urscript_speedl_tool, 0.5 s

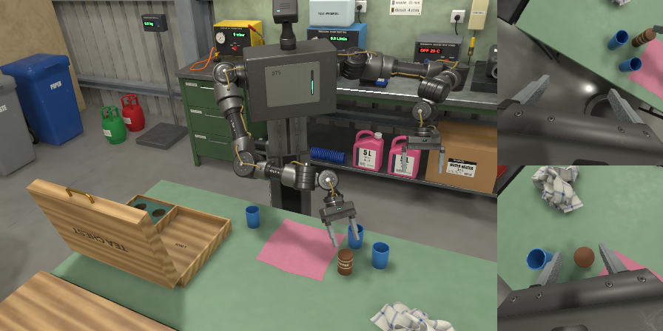R 238 961 1039, 19 77 -61, -95 0 -31, 69. L 550 843 1251, -9 90 -42, -98 -1 19, 110. Base. Camera 1102, -5 52 85, 100 9 0

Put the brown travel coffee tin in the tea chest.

speedl(in_tool([0.000, 0.003, -0.001, -0.01, 0.00, 0.01]), a=5) # right
rq_move(95) # right
speedl(in_tool([0.003, 0.003, 0.000, 0.00, 0.00, 0.00]), a=5) # left
rq_move(0) # left
set_base([0.000, 0.000, 0.030])
